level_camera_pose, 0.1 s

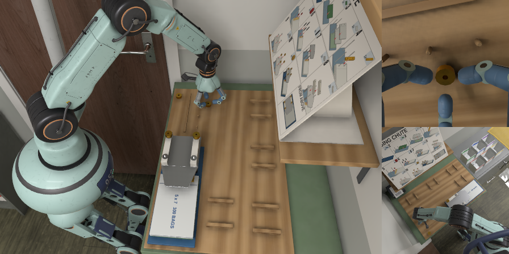R 14 902 895, 0 100 0, 72 0 69, 33, tips 0 -24 133, 21 12 133, -21 12 133. Base. Camera 932, -5 76 65, 100 6 0
R503726474500600500572500569033t500500500i500500500m500500500 B500500500

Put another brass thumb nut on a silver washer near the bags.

R503726474500600500572500569032
